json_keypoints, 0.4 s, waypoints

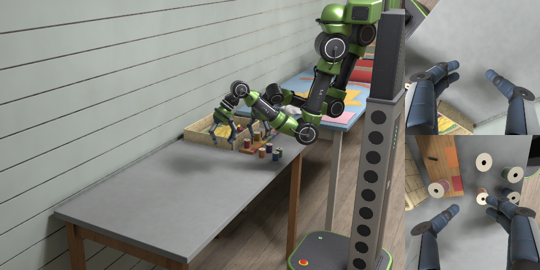R 422 149 109, 0 0 -100, -100 0 0, 46, tips 0 -32 146, 12 31 147, -12 31 147. L 446 466 183, 0 1 -100, 67 74 0, 45, tips 0 32 145, 12 -31 147, -12 -30 147. Base. Camera -466 2096 897, 50 -80 -35, -85 -53 -1
{"right": {"points": [421.8, 148.5, 228.5, 455.2, 148.8, 108.7, 389.6, 148.7, 108.4], "thumb": [0.0, -31.9, 145.8], "index": [11.5, 30.6, 146.5], "middle": [-11.5, 30.9, 146.8]}, "left": {"points": [446.1, 464.9, 302.7, 468.1, 489.8, 182.9, 424.4, 441.3, 182.6], "thumb": [0.0, 31.7, 145.2], "index": [11.5, -30.9, 146.9], "middle": [-11.5, -30.4, 146.7]}, "base": [0.0, 0.0, 0.000]}

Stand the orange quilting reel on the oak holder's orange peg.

{"right": {"points": [397.7, 156.7, 224.3, 430.8, 156.9, 104.3, 364.7, 156.8, 104.3], "index": [11.5, 30.7, 146.5], "middle": [-11.5, 31.0, 146.8]}, "left": {"points": [446.4, 464.8, 302.7, 468.4, 489.9, 182.9, 424.6, 441.2, 182.5], "thumb": [0.0, 32.4, 144.7], "index": [11.5, -31.3, 146.4], "middle": [-11.5, -30.4, 146.8]}}
